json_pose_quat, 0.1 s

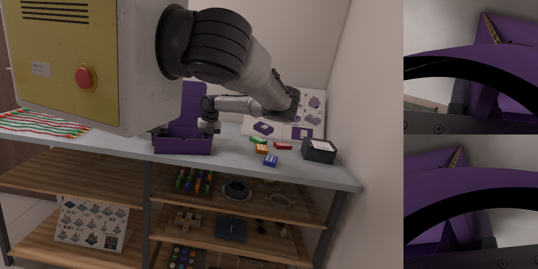R 527 -50 30, 0 1 -100, 54 -84 -1, 13. L 409 134 22, 0 0 -100, 54 -84 0, 9. Base. Camera -369 -392 415, 87 36 -34, 41 -90 10
{"right": {"position": [0.527, -0.050, 0.030], "rotation": [0.005, -0.960, -0.280, 0.000], "gripper": 0.013}, "left": {"position": [0.409, 0.134, 0.022], "rotation": [0.001, 0.960, 0.280, 0.000], "gripper": 0.009}, "base": [0.000, 0.000, 0.000]}

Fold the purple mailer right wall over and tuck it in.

{"right": {"position": [0.526, -0.050, 0.029], "rotation": [-0.001, -0.960, -0.280, -0.002], "gripper": 0.008}, "left": {"position": [0.407, 0.136, 0.013], "rotation": [-0.001, 0.960, 0.279, 0.000], "gripper": 0.007}, "base": [0.000, 0.000, 0.001]}
